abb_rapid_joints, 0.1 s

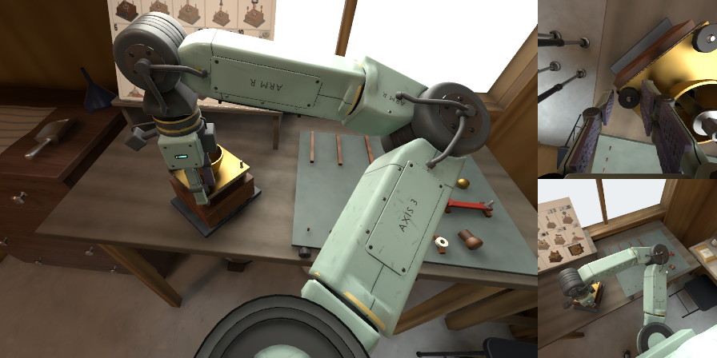R joints 35 106 -63 126 -60 101 -6, 506 177 134, 0 0 -100, 97 24 0, 34. Torso joints 619. Base. Camera 234 10 487, 66 9 -75, 13 -99 0
MoveAbsJ [35.4,105.9,-62.5,126.1,-60.4,101.5,-6.4], vmax, fine, tool0;
g_MoveTo 34.5;
Set_torso [619.3];
Set_base [0.0,0.0,0.0];

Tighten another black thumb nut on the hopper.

MoveAbsJ [34.8,105.6,-62.3,126.2,-60.6,101.8,-33.6], vmax, fine, tool0;
